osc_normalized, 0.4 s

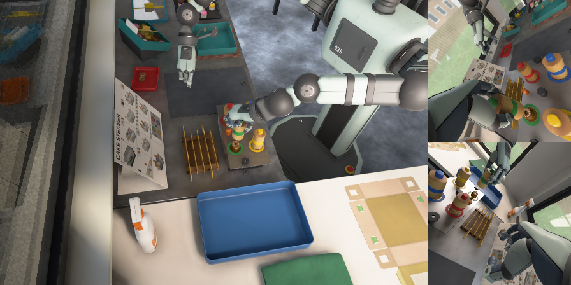R 604 -223 200, -1 -1 -100, 59 80 -1, 23, tips 14 14 90, 14 64 92, 6 37 62, -8 33 55. L 577 20 199, 0 0 -100, -47 88 0, 28, tips 12 -18 104, 20 -60 105, 5 -59 105, -9 -36 48. Base. Camera 968 436 929, -33 -46 -82, -84 54 4

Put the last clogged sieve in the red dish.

[-0.003, 0.022, 0.000, 0.000, 0.001, -0.007, 0.42, 0.000, 0.000, 0.000, 0.000, 0.000, 0.000, 0.000, 0.000, 0.000, 0.000, 0.000, 0.000, 0.009, 0.020, 0.001, 0.000, 0.000, 0.000, 0.66, 0.001, -0.012, -0.006, 0.000, 0.000, 0.000, 0.000, 0.000, 0.000, 0.000, 0.000, 0.000, 0.000, 0.000, 0.000]
